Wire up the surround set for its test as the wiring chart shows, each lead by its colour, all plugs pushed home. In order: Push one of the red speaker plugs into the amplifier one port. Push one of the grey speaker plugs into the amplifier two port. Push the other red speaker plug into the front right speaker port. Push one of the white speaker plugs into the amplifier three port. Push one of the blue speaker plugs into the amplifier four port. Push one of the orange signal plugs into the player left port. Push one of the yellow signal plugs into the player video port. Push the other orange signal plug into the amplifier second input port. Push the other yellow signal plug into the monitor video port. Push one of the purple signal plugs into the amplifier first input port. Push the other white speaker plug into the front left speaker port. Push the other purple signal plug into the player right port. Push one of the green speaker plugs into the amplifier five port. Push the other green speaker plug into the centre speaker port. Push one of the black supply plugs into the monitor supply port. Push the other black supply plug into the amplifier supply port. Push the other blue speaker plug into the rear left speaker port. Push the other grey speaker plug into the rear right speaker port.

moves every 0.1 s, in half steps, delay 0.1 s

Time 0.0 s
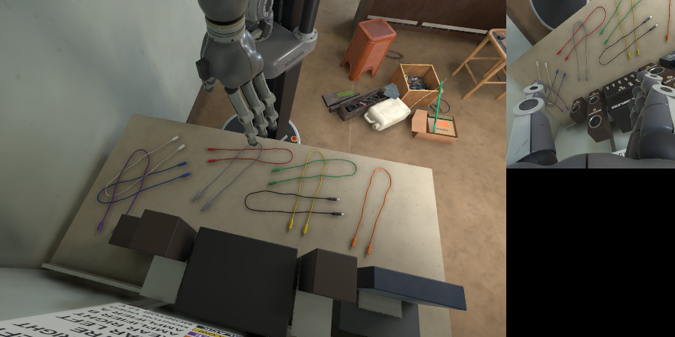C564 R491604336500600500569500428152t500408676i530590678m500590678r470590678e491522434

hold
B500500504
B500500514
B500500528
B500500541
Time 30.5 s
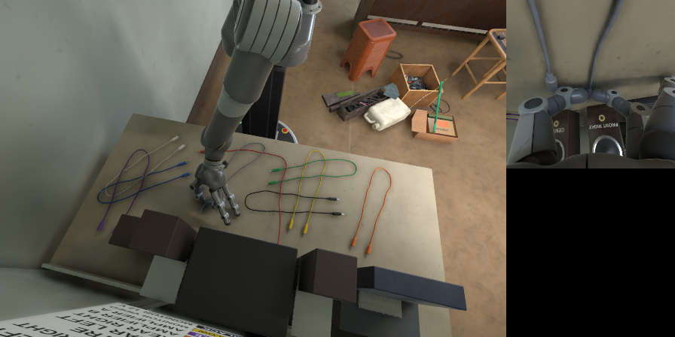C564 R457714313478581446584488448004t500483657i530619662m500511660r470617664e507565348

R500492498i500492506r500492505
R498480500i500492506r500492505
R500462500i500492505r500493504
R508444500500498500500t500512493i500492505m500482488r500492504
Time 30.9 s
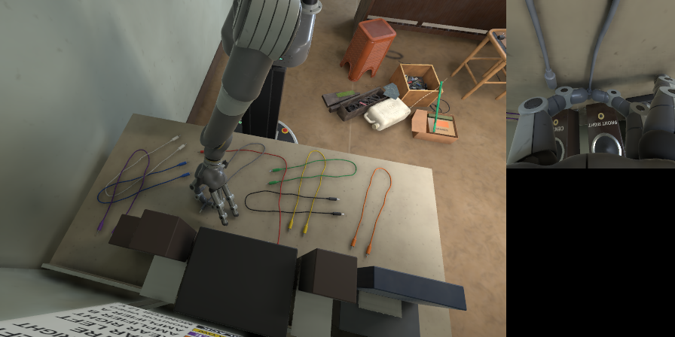C564 R457712312479581446584487448004t500483658i530611668m500510661r470607670e507563349

R526434494500496500500t500508496i500492505m500487492r500492504
R547434491500492498500i500492505m500488493
R576444483499488498500t500509495i500495503m500486491r500495502
R600458478499484496500t500508496i500498501m500488493r500495502
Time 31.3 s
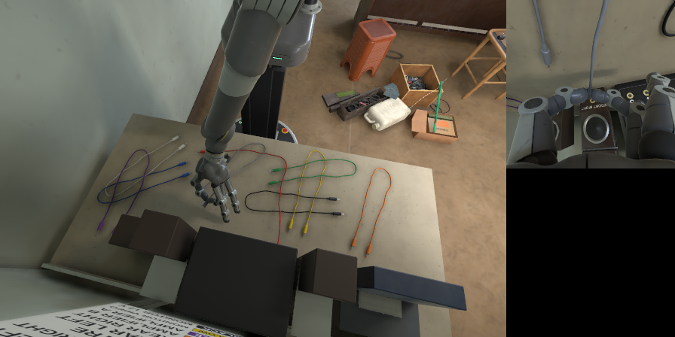C564 R463698312481581445586487451004t500483658i530602673m500510661r470598675e510549355

R612476477499482496500t500509495m500486491
R619488475497480495500m500487492
R621500475497480495500t500507496i500499500m500489494
R617512474499480494500
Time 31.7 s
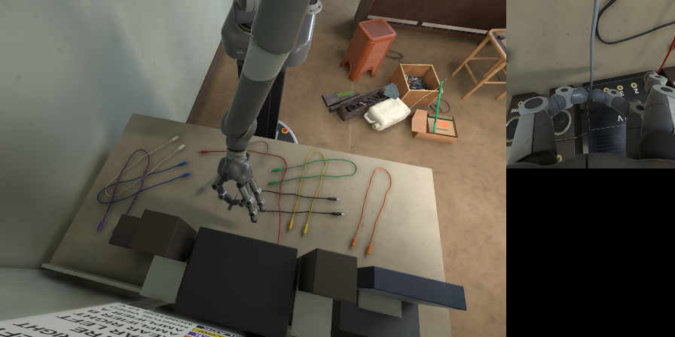C564 R487692306491581442591483463004t500483658i530600675m500510661r470594677e521542360

R605524474499482494500
R588532467499484496500t500508495i500498501m500488492r500501500
R556536462499488498500i500497501
R528536459500492498500
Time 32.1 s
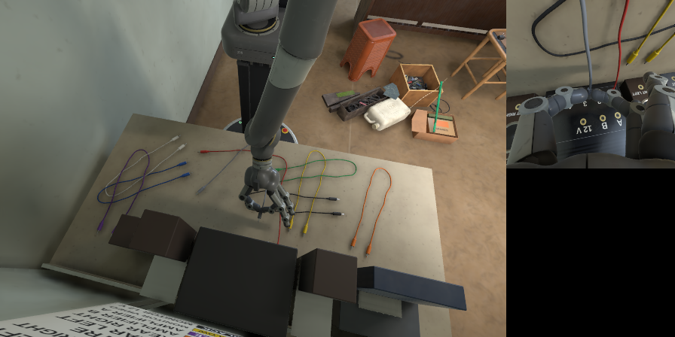C564 R510696300502581441595480475004t500483658i530598675m500510661r470594677e530546360

R505530460t500509494m500486491
R492522463t500511494i500499500m500484490
R494514474t500512493m500482488
R497506487i500499500m500483489r500499500
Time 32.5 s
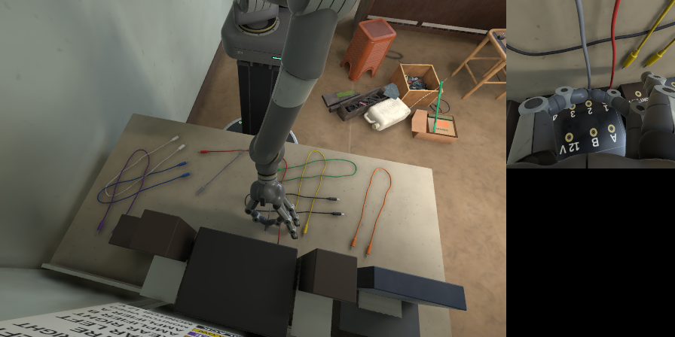C564 R514703291504581441596480479004t500483658i530595676m500510661r470595677e530553356

R499500494t500510494i500499501m500485491
Rt500507496i500498501m500489494r500498500
Ri500499501
Rr500501500
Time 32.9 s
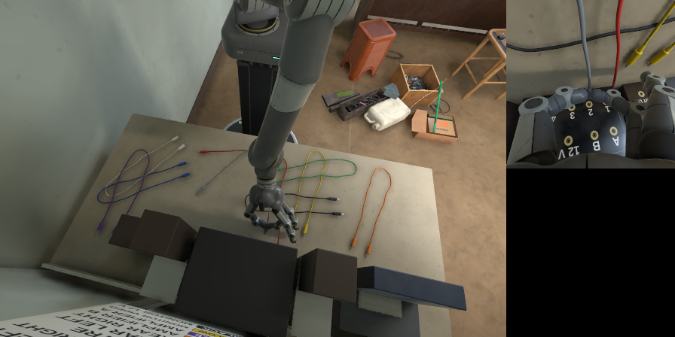C564 R513704289504581441596479479004t500483658i530594677m500510661r470593677e529554355

R500500502i500509496r500507497
Ri500514493r500514493
Ri500513493r500513493
Ri500513492r500513492
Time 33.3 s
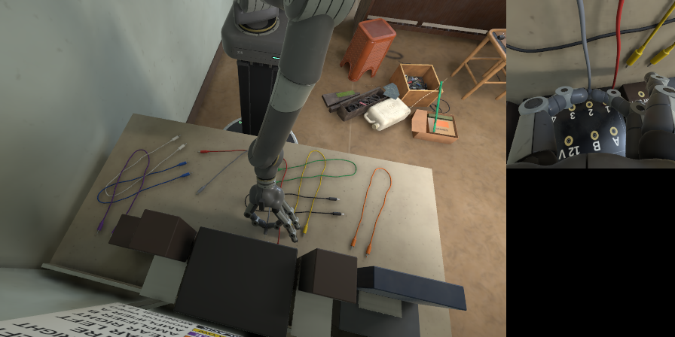C564 R513704289504581441595479479004t500483658i530603673m500510661r470602673e529554355

Ri500513491r500513492
Ri500512491r500513491
Ri500512490r500512491
Ri500510491r500511491
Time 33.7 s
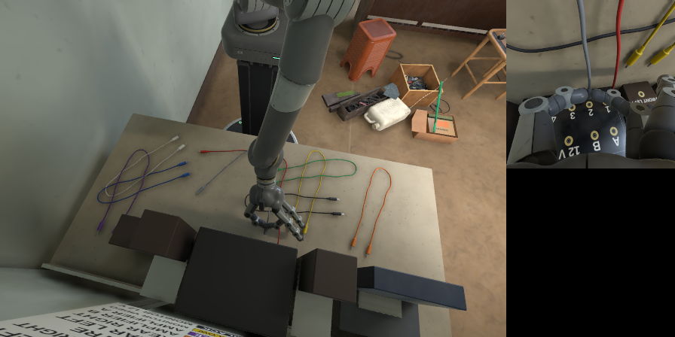C564 R513704289504581441595479479004t500483658i530617663m500510661r470617663e529554355

hold
hold
R499500494
R497500485498500500500
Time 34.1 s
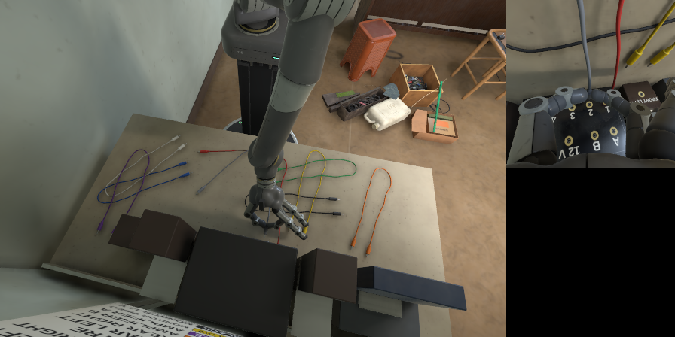C564 R513704289504581441596479479004t500483658i530626655m500510661r470627655e529554355

R494500474
R494500466
R493498468
R493498476
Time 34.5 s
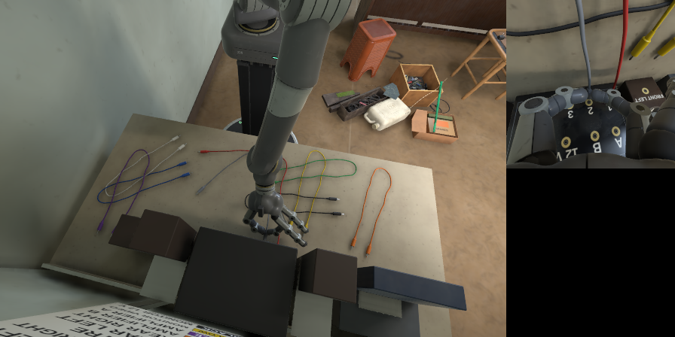C564 R512704283505580441595479479004t500483658i530626655m500510661r470627655e527556354

R495498485
R498500491
hold
hold
